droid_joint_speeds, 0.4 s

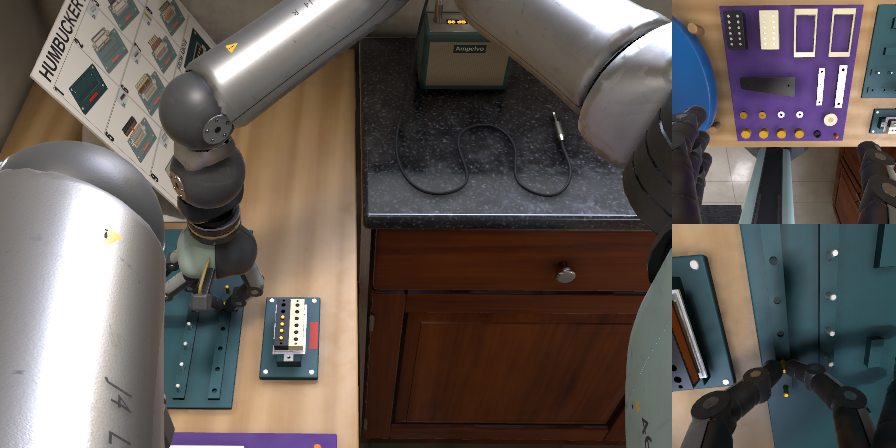R joints 98 58 -117 102 -67 -2 128, 509 -359 24, 5 0 -100, 100 8 5, 1, tips 0 -10 145, 23 96 135, 0 8 147, -23 96 135. L joints 130 4 -116 97 -62 37 -86, 485 -28 256, 0 0 -100, 0 -100 0, 126, tips 0 76 145, 23 -74 147, 0 -74 147, -23 -74 147. Torso joints 714. Base. Camera 311 150 769, 7 -66 -75, -100 -10 0

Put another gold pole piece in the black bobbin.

[0.16, 0.11, 0.09, 0.23, -0.21, 0.04, 0.10, 1.00, 0.000, 0.000, 0.000, 0.000, 0.001, 0.000, 0.000, 0.000, 0.000, 0.000, 0.003, -0.002, 0.00, 0.00, 0.00, 0.00, 0.00, 0.00, 0.00, 0.00, 0.000, 0.000, 0.000, 0.000, 0.000, 0.000, 0.000, 0.000, 0.000, 0.000, 0.000, 0.000, 0.000, 0.000, 0.000, 0.000]
